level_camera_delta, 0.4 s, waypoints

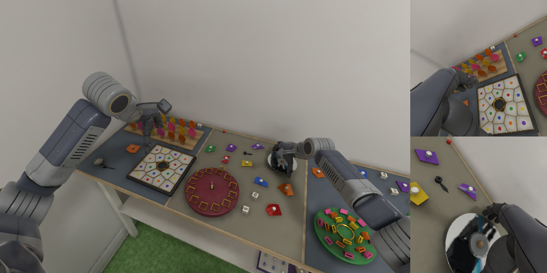R 321 631 550, 0 100 4, -12 -4 99, 96, tips 15 -24 116, 21 117 117, 4 118 118, -13 118 115, -28 112 97. L -161 393 450, 0 100 0, -14 0 -99, 96, tips 15 12 123, 21 -106 124, 4 -106 125, -13 -107 122, -28 -104 102. Base. Camera 1444, -1 66 75, 100 1 0

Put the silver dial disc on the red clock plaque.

R500503502500500500500t500504503i500495503m500495504r500495503l500498501 L500500500 B500500500
